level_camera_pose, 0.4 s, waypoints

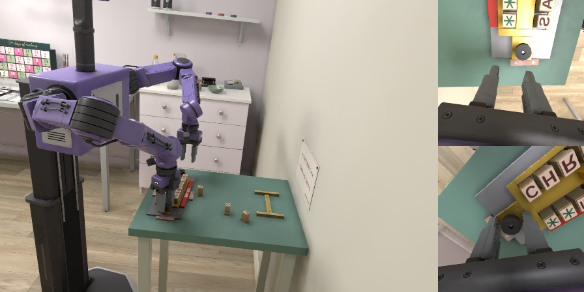R -125 628 967, 1 100 0, 55 -1 84, 36. L -74 576 1258, 0 100 0, -97 0 26, 37. Base. Camera 666, 4 38 93, 100 -10 0
R469657492501600500555499584036 L481644565500600500403500526037 B500500500

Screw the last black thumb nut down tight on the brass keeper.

R469657492500600500521500598036
